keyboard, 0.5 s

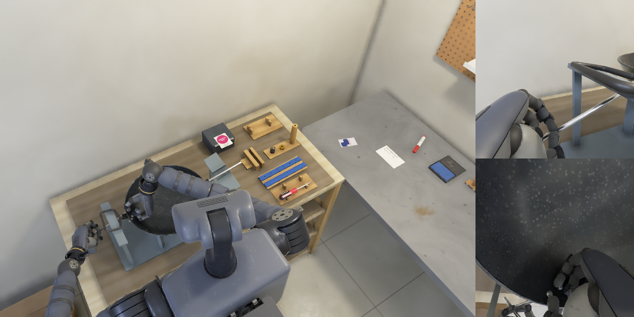R -385 1298 757, -82 47 -32, 53 84 -11, 5, tips 17 32 106, 18 62 108, 6 44 75, -10 40 66, -21 40 59. L -504 1374 722, 40 73 55, 49 34 -80, 0, tips 17 -40 105, 19 -54 107, 7 -45 63, -10 -43 56, -22 -41 51. Base. Camera 1478, 1 78 62, 100 -2 0

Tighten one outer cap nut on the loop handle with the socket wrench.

L> a3 r2 w3 i17 q9 j6
